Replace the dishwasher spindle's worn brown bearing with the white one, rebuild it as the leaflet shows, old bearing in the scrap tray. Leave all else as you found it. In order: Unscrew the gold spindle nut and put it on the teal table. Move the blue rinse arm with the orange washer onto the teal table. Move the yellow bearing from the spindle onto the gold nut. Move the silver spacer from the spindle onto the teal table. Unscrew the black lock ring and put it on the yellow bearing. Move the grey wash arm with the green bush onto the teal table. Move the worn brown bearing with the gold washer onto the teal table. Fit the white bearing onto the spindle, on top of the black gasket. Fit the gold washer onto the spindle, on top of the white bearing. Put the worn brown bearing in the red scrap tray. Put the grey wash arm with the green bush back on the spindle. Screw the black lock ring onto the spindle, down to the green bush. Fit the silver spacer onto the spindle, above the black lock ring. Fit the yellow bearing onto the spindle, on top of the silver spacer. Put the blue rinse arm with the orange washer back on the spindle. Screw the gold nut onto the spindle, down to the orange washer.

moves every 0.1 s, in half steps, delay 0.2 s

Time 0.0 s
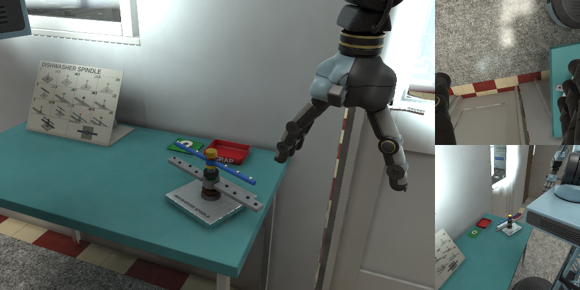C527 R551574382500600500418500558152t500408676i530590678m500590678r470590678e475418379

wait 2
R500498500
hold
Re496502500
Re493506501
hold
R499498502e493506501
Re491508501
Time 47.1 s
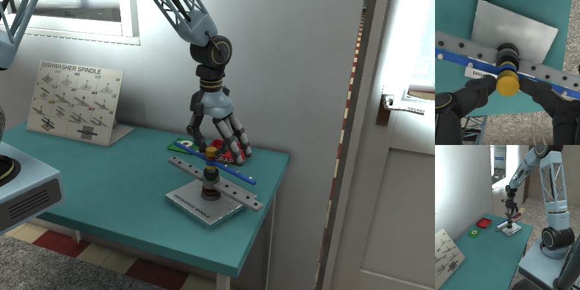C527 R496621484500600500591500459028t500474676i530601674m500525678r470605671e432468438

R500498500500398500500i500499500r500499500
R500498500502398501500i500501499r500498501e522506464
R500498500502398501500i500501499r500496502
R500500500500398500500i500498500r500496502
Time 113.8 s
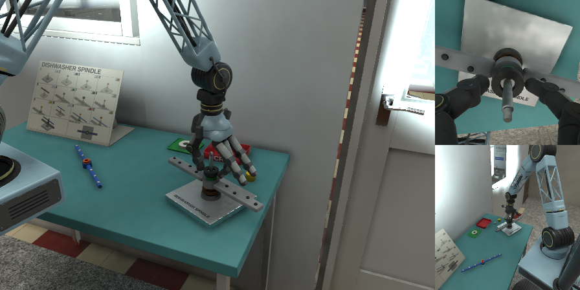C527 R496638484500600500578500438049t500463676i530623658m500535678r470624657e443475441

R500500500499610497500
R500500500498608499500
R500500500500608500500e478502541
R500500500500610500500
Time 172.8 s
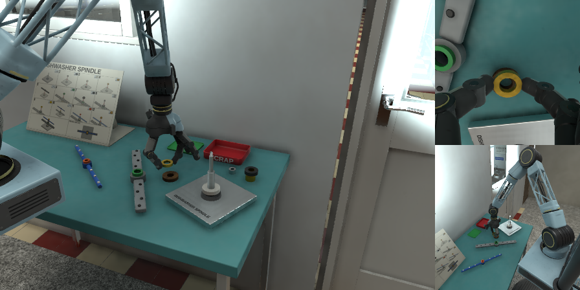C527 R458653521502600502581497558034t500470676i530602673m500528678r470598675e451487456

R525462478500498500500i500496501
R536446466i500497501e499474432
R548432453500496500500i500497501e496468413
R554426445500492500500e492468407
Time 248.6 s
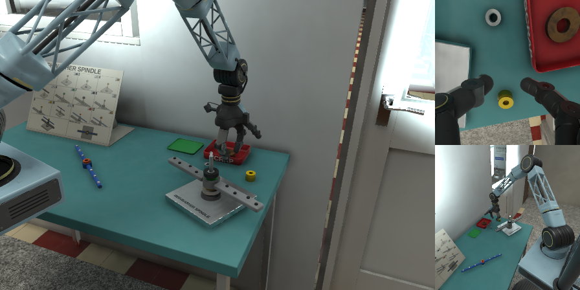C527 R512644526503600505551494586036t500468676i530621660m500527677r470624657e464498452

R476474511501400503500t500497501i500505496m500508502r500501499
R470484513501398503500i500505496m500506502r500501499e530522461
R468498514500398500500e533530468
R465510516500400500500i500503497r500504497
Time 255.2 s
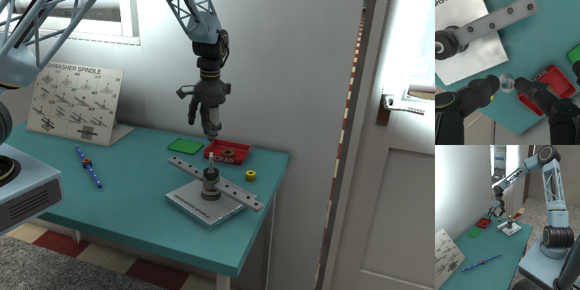C527 R494622514498600505469494595018t500478676i530595676m500519678r470594676e457483426

R501470472500538500500e466472488
R502472470500540500500e467474486
R503474468499540502500
R501472468500538500500
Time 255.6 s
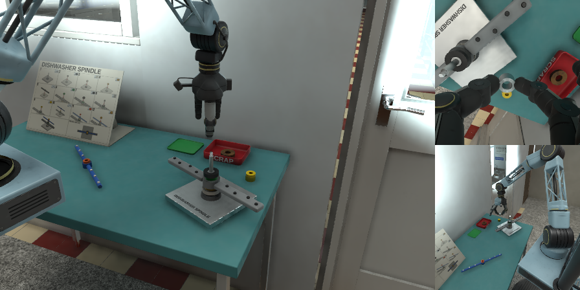C527 R494615509500600505496495600018t500478676i530595676m500519678r470594676e449477425

R503472467500538500500
R504472465500540500500
R503474462499540502500
R502478460499538502500
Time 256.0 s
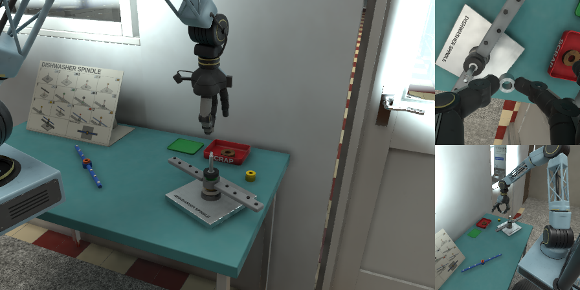C527 R495610502501600506523494597018t500478676i530595676m500519678r470594676e442471422

R502482455498538499500
R503488451498538499500
R503504453500536500500
R504520454500534500500
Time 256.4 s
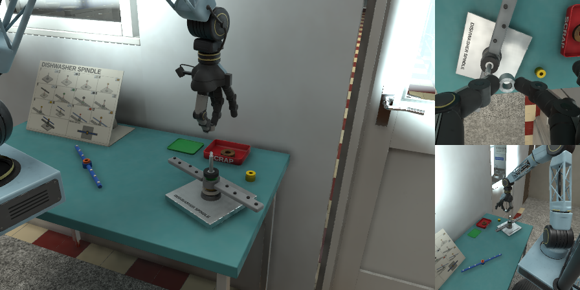C527 R495606495502600505546495588018t500478676i530595676m500519678r470594676e434466421

R503540468500526500500
R501548483497516501500
R501544494
R501532498
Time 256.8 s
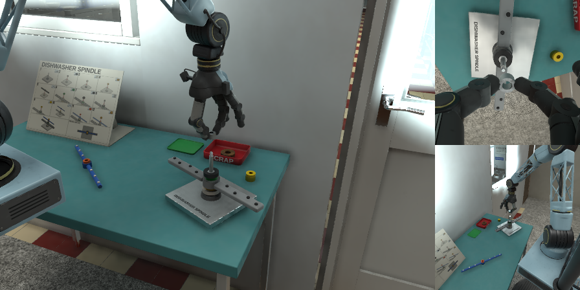C527 R496609485504600504568495573018t500478676i530595676m500519678r470594676e431465420

R498514499501500498500t500509497m500485495e511504496
Rt500508497m500487495
Rt500505498m500492497r500500501
Rt500504499i500502499r500502500
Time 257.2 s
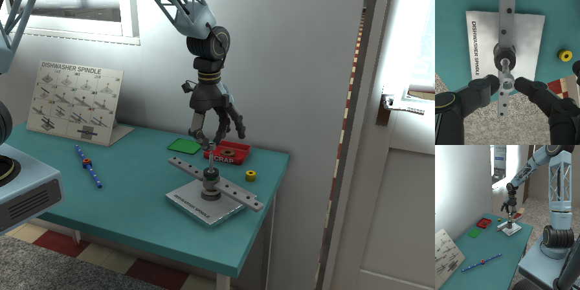C527 R496616484503600503570495571018t500478676i530595676m500519678r470594676e435467421

Ri500503499m500493498r500503499
R500504500i500504498r500504498
R500512500
R500518500
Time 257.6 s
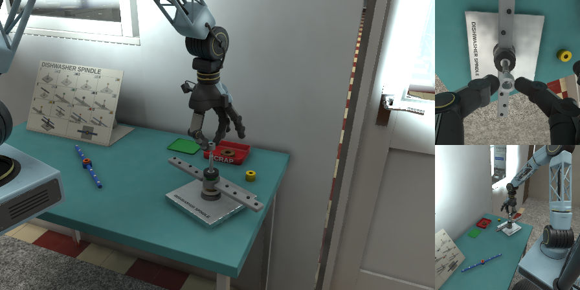C527 R496616484504600503570495571019t500477676i530596675m500519678r470596676e435467421

R501520498
R501520498
R500520500
R499524502
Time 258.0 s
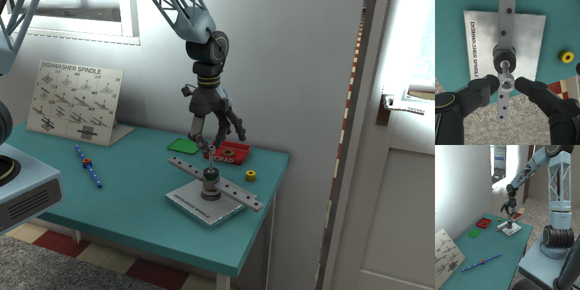C527 R496619484504600503570495571020t500477676i530599674m500520678r470599674e437469422

R499532502
R500542500
R501550498
R500548500
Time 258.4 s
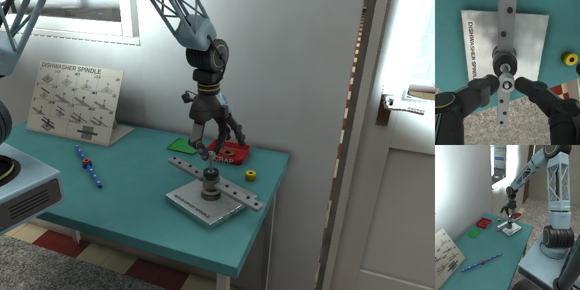C527 R496623484504600503570495571020t500477676i530599674m500520678r470599674e441471423

R500536500
R498520499t500506498i500501500m500492497
Ri500500501
Ri500499501r500499500
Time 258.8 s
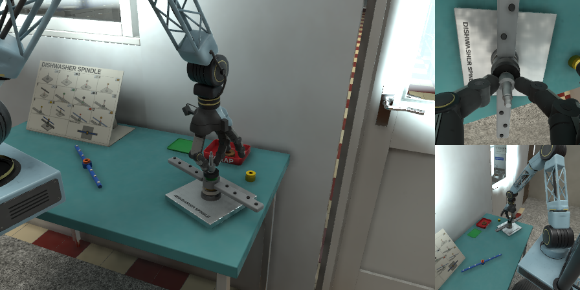C527 R496633484503600503570495571019t500477676i530599674m500519678r470599674e446475426

R500500500t500505498i500499500r500500499
hold
Rt500504499m500494498r500501500
Rt500501500i500501500m500498500
Rt500499500m500501500r500499501
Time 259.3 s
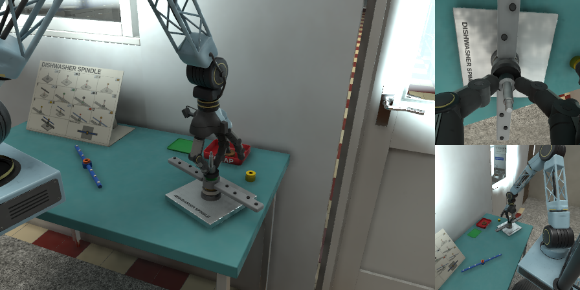C527 R496634484504600503570495571019t500477676i530598675m500519678r470598674e447475427

R500500500499500502500
R500498500t500499500m500501500
R500490500t500499500m500501500
R500474500t500497500m500503500
R500448500t500493500i500508496m500507500r500509495
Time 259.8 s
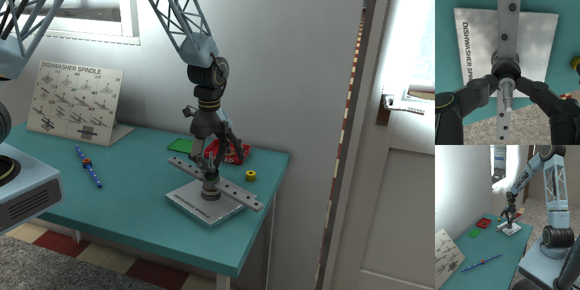C527 R496634484503600503570496571023t500475676i530599674m500521678r470598675e447475427

R502428501499500502500t500491500i500516490m500510500r500518490
R501420503t500493500i500516490r500520488
R506426507i500513491r500516488e465478481
R517444516497500501500i500511491r500509492e485492489
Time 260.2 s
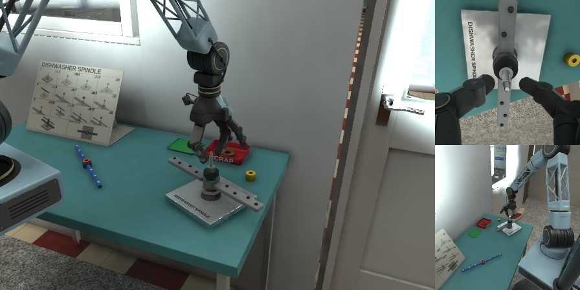C527 R496623484503600503571496571036t500469676i530609669m500528678r470610668e441471424

R530466526i500508493r500507494e512506503
R547496544
R558518557499500502500
R566542565i500505496
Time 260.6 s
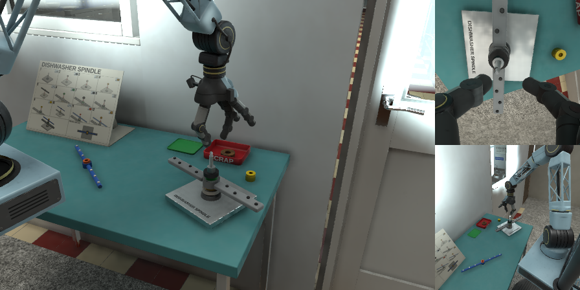C527 R500613488502600502571497571042t500466676i530620661m500531678r470623658e437469422

R569556567499500502500
R566568565
R563574562
R557578555e566576548
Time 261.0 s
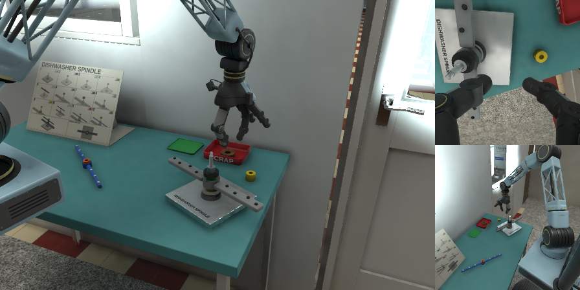C527 R512620499500600501571499571042t500466676i530623658m500532678r470624657e452479430

R551578548499500497500e560574543
R542570540e549566538
R532560531501500498500e534552532
R520544519
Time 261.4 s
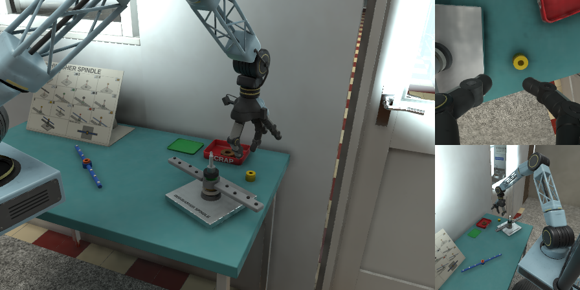C527 R525637512499600500571500571042t500466676i530625657m500532678r470624657e466495440

R512528512501500498500
R504512506
hold
R499500497500500500500
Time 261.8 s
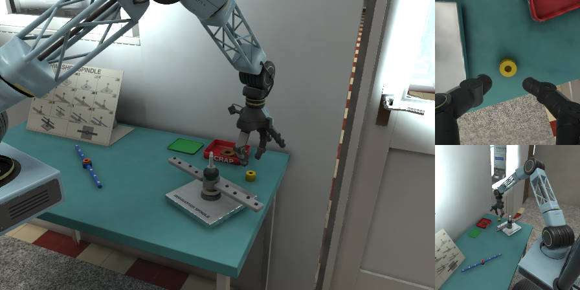C527 R529645516500600500571500571042t500466676i530625657m500532678r470624657e472503445

hold
hold
R500508500
R500518500
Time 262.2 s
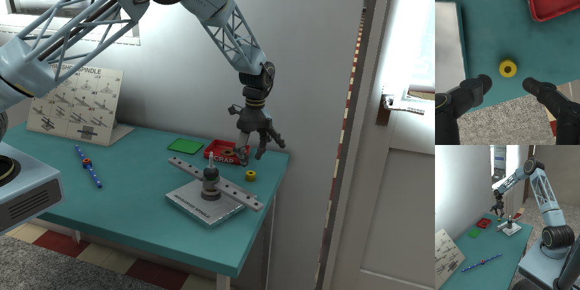C527 R529645516500600500571500571042t500466676i530625657m500532678r470624657e472504445

R500534500
R501544498
R501548498
R500546500
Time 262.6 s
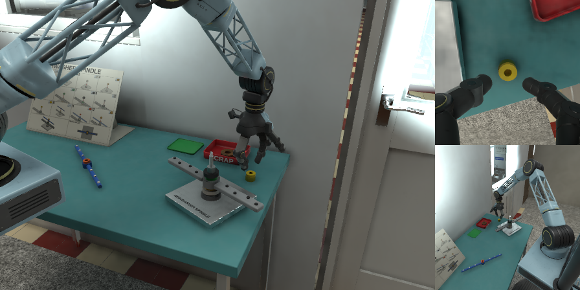C527 R529650516500600500571500571042t500466676i530625657m500532678r470624657e473506446

R499534502
R499522502
hold
hold
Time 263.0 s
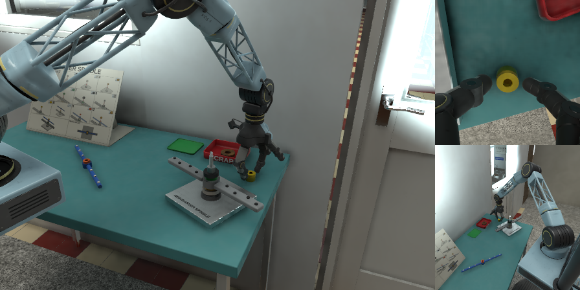C527 R529658516499600500571500571042t500466676i530625657m500532678r470624657e476511449

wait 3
Rt500504500m500496500
R499500502t500506500m500494500
hold
Rt500506500m500494500
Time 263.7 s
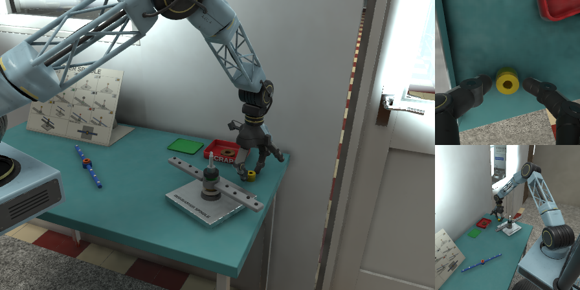C527 R529659516500600500571500571042t500466676i530625657m500531678r470624657e476511449

Rt500506500m500494500
Rt500506500m500494500
Rt500503499i500498501m500494498r500499501
Rt500506497i500495504m500489495r500495504
